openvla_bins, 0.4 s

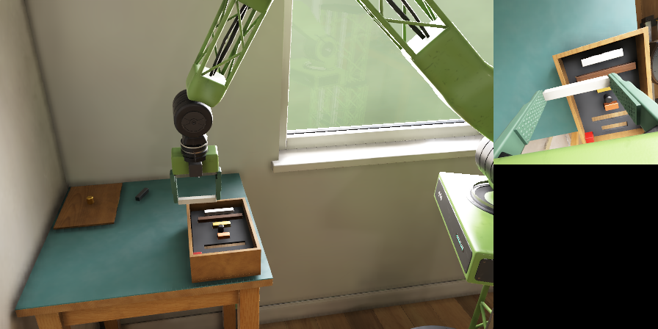R -130 82 1056, -2 83 56, 99 -6 13, 99. Base. Camera 681, 0 -89 -45

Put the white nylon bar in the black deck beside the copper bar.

171 161 78 127 126 126 218 128 128 128
